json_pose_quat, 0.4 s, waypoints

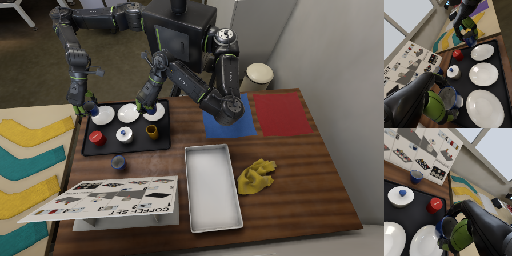R 488 -229 132, 1 1 -100, 99 10 1, 46, tips 15 12 124, 24 72 125, 6 75 125, -10 43 56, -22 42 51. L 374 13 153, 0 1 -100, -93 37 0, 48, tips 15 -14 124, 24 -77 125, 6 -78 125, -10 -43 56, -22 -42 51. Base. Camera 690 359 802, -41 -18 -90, -42 91 1
{"right": {"position": [0.488, -0.229, 0.132], "rotation": [0.001, 0.670, 0.742, 0.005], "gripper": 0.046, "thumb": [0.015, 0.012, 0.124], "index": [0.024, 0.072, 0.125], "middle": [0.006, 0.075, 0.125], "ring": [-0.010, 0.043, 0.056], "little": [-0.022, 0.042, 0.051]}, "left": {"position": [0.374, 0.013, 0.153], "rotation": [0.001, -0.560, 0.828, 0.003], "gripper": 0.048, "thumb": [0.015, -0.014, 0.124], "index": [0.024, -0.077, 0.125], "middle": [0.006, -0.078, 0.125], "ring": [-0.010, -0.043, 0.056], "little": [-0.022, -0.042, 0.051]}, "base": [0.000, 0.000, 0.000]}

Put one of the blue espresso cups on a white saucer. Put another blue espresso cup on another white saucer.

{"right": {"position": [0.463, -0.242, 0.111], "rotation": [-0.002, 0.673, 0.740, 0.002], "gripper": 0.031, "thumb": [0.016, 0.030, 0.122], "index": [0.023, 0.064, 0.124], "middle": [0.006, 0.066, 0.123]}, "left": {"position": [0.339, -0.014, 0.138], "rotation": [-0.002, -0.541, 0.841, 0.005], "gripper": 0.033, "thumb": [0.016, -0.031, 0.122], "index": [0.023, -0.069, 0.124], "middle": [0.006, -0.069, 0.123], "ring": [-0.011, -0.042, 0.056]}}
